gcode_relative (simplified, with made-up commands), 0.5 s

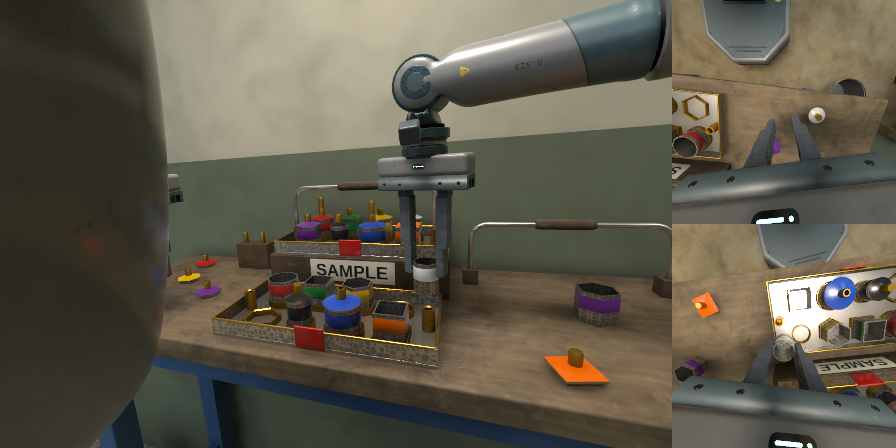R 509 -224 89, 0 -1 -100, 37 93 -1, 37. L 467 242 85, 0 0 -100, -15 99 0, 31. Camera 30 -207 256, 95 24 -20, 23 -97 -6

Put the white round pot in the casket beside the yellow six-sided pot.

T1 G91 G1 X1.0 Y27.1 Z-19.9 A0.0 B0.0 C0.0 S0.2
T2 G91 G1 X3.5 Y55.5 Z-20.9
